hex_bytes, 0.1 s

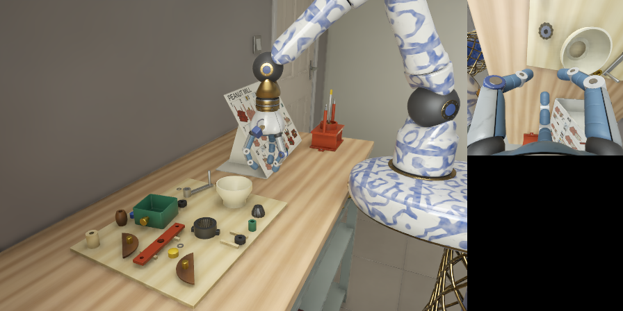R 83 347 854, 1 100 1, -63 0 77, 46, tips 0 -30 147, 27 16 146, -27 15 146. Base. Camera 475, -1 35 94, 100 2 0

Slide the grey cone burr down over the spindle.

8CB7968978068017E8ADA800800800800800800800800800800800800
